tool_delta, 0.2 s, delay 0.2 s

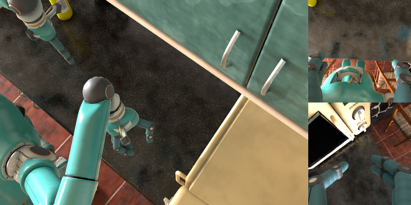R -110 1006 264, 32 90 -31, -90 18 -40, 45, tips 0 -31 145, 12 30 146, -12 30 146. L -371 970 561, 0 100 0, 77 0 -64, 126, tips 0 75 145, 12 -74 147, -12 -74 147. Camera 2169, -6 93 36, 100 7 0

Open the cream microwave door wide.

R515497523512508469511t500495501i500505501m500505501 L500500500
